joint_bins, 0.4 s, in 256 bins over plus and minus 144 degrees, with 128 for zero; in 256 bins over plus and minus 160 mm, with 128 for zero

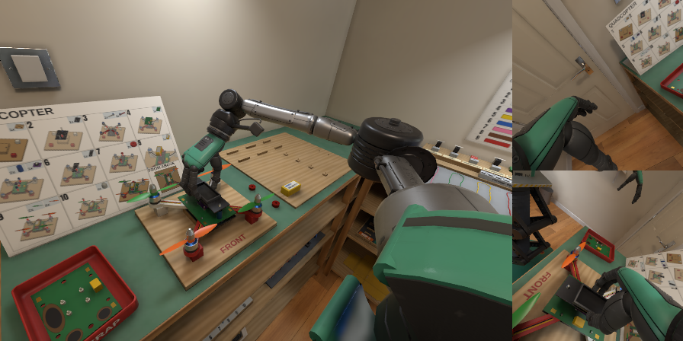R joints 105 66 -96 84 127 -81 -73, 499 -305 969, -3 -3 -100, 3 100 -3, 36, tips 15 21 124, 24 72 126, 6 72 126, -10 43 56, -22 42 51. L joints 52 75 -14 130 74 -94 42, 432 286 1086, 1 0 -100, -100 1 -1, 96, tips 15 12 123, 21 -106 124, 4 -106 125, -13 -107 122, -28 -104 102. Torso joints 230. Base. Head -46 26. Camera 128 -66 1303, 56 -64 -52, -71 -70 10

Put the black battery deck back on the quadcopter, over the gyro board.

127 128 128 128 128 129 127 57 128 128 128 128 128 128 128 128 128 128 128 128 128 128 128 128 128 128 128 128 128 128 255 128 128 128 128 128 128 128 128 128 128 128 128 128 128 128 128 128 128 128 128 128
